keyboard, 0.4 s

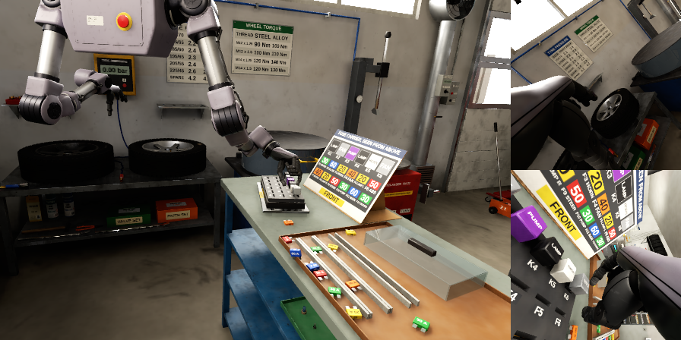R 157 401 1170, 9 79 -61, 98 -16 -7, 21, tips 15 22 124, 23 71 126, 5 44 74, -11 40 66, -27 37 59. L -631 198 1531, -1 88 48, -23 46 -85, 96, tips 15 12 123, 26 -105 124, 5 -106 125, -16 -106 122, -40 -102 103. Base. Camera 508, 2 29 96, 100 -5 0

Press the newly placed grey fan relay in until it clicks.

R> a2 f10 s1
